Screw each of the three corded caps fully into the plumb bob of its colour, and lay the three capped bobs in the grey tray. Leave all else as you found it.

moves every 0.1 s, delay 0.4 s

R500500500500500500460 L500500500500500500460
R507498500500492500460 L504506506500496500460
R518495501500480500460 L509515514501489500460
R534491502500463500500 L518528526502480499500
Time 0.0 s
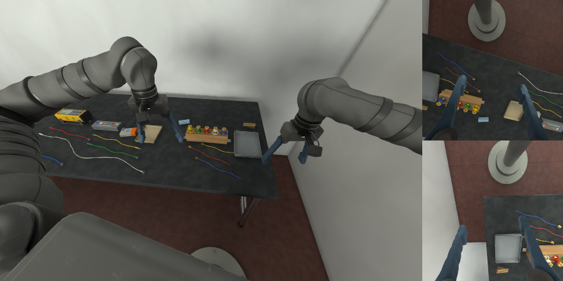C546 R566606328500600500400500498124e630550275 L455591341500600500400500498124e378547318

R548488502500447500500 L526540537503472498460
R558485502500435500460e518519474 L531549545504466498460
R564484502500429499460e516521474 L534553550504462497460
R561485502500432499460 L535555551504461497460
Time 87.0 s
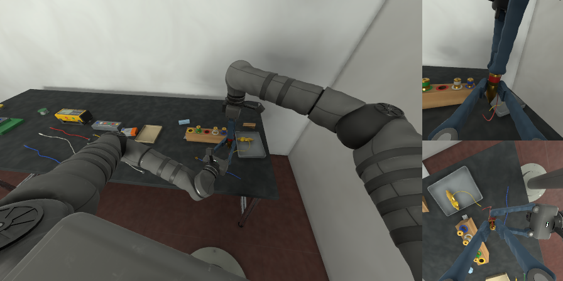C546 R522608365500600500460500408012e581545306 L523618366547500588588500453024e417590332

R500500500501574500500 L499499500500484500500e528529486
R500500500500574500500 L499499500500484500500
R500500500500573500500 L500500500500485500500
R500500500500573500500 L500500500500485501500
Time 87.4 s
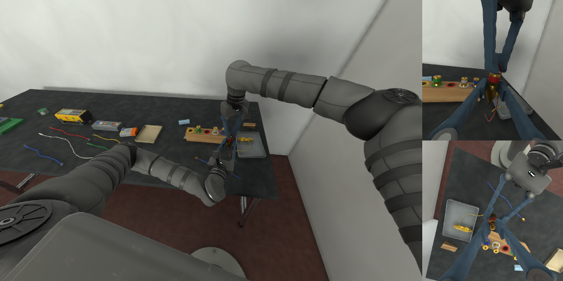C546 R522609365500600500406500466012e580537306 L523618366532500595595500468024e424600329

R500500500501573500500e488473495 L500500500500485501500
R500500499501574500500e486473494 L500499499500484501500
R500500499501574500500e484473494 L500499499500484500500
R499500500500567500500e485477494 L499499499500486500500
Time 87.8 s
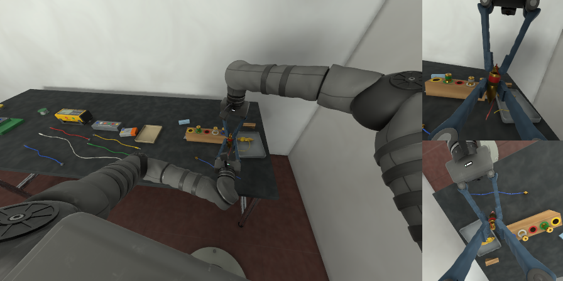C546 R522609365500600500410501544012e578530305 L522618367515500599599500485024e433609324

R500500500500547500500 L500499500500490500500
hold
hold
R500500500
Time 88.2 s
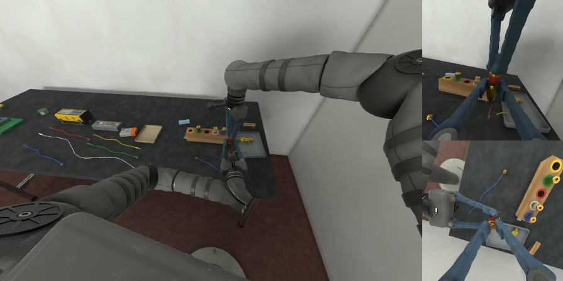C546 R522609365500600500470500595012e574522303 L522618366497500600600500503024e442617317

hold
hold
hold
hold
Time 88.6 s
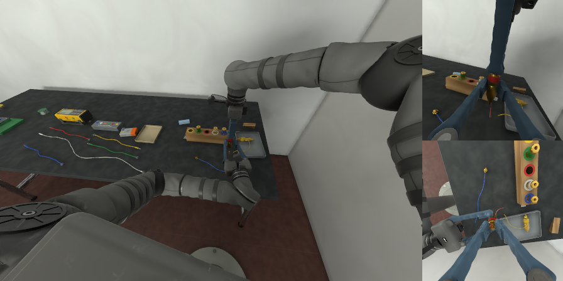C546 R522609365500600500510500600012e571518302 L522618366489500599599500511024e447620314

hold
L501499500
hold
hold
L500499500500500501510
L500499500500500501506
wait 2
R500499500501493500500 L500500500500502500500
R500499500500472500500 L501500500500507500500
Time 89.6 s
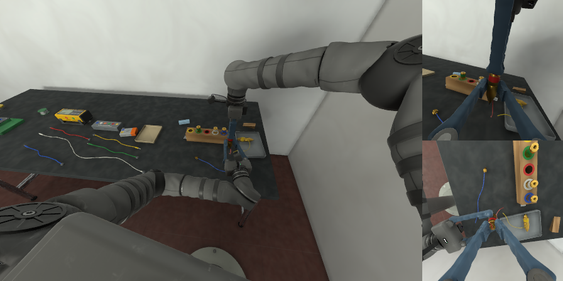C546 R522609365500600500510500599012e571518302 L522618367488500599599500512024e447620314

R500499500500449500500 L501500500500512500500
R500499501500433500500 L501501500500515500500
R500499501500426500500 L500500500500516500500
R501499500500423500500e515524504 L500501500500517500500
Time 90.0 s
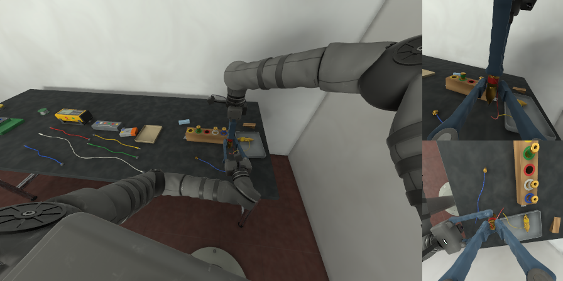C546 R522609365500600500509500600012e571518302 L522618367489500599599500511030e447620314

R500499500500422500500 L500500500500517500500
R500499500500422500500 L500500500500517500500
R500499500500422500500 L501500500500517500500e471465522
R500499500500422500500 L501500500500518500500
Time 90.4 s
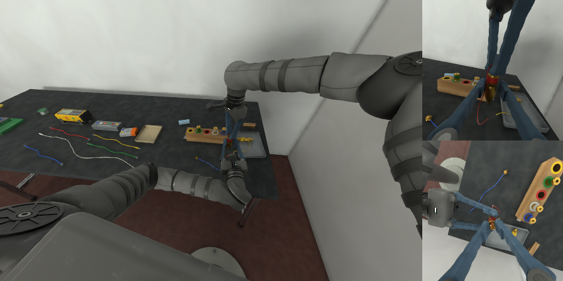C546 R522609365500600500449500586012e575524304 L523618366503500600600500497030e439615319

R500499500500422500500 L501500500500518500500
R501499500500422500500 L500500500499518500500
R501499500500422500500 L500501500499517501500
R500499500500422500500 L500501500499517501500
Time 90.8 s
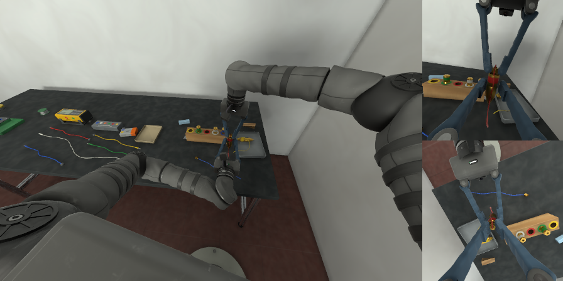C546 R522609365500600500402500519012e579532305 L523618366521499598598500479030e429606326

R500499500500422499500 L500500500500517500500
R500500500500422499500 L500500499500518500500
R500500500500422500500 L500500499500518500500
R500499500500422500500 L500500499500518500500e480464506
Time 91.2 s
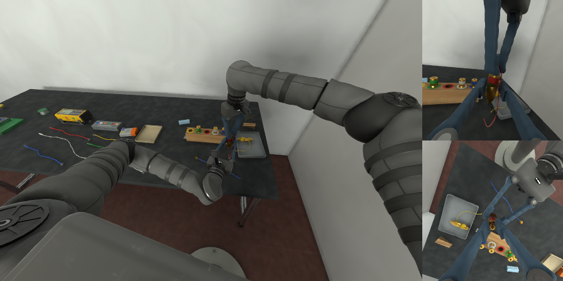C546 R522609365499600500422500438012e582541306 L523618366540500592592500460030e421594331

R500499500500426500500 L500500500500516500500
R500499500501439500500 L500500500500512501500
R500499500501455500500 L500501500499507501470
R500499500500473500500
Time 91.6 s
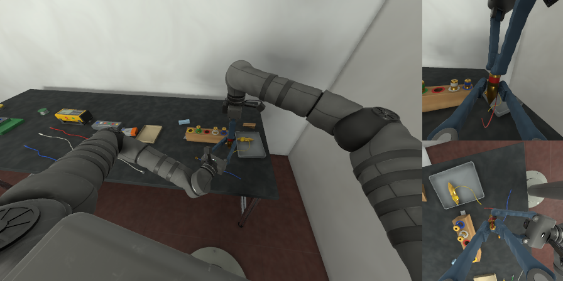C546 R522609365500600500496500400012e581549306 L523618366556500583583500444030e413584334

hold
hold
hold
hold
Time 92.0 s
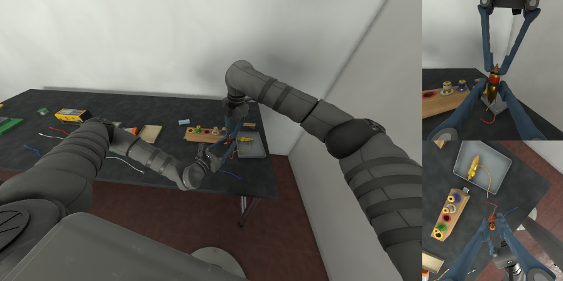C546 R522608365500600500562500421012e581556306 L523618366568500574574500432030e409575335

R500499500500507500500 L500499500500499500500
R500500500500527500500 L500499500500494500500
R501500500500548500500 L500499500500490500500
R501500500500563500500 L500500500501486500500
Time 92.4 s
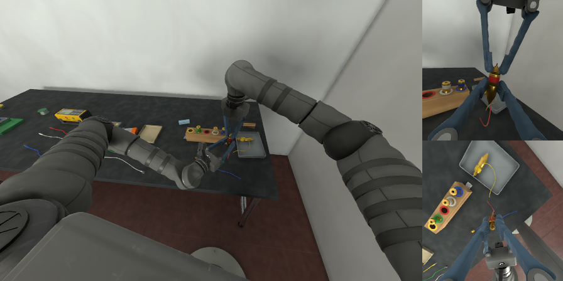C546 R522608365500600500571500429012e580557307 L523618366568500573573500432024e409575335

R500500500501570500500 L499500500501485500500
R500500500501573500500 L499500500500484500500
R500500500500573500500 L499499500500484500500
R500500500500574500500 L499499500500484500500
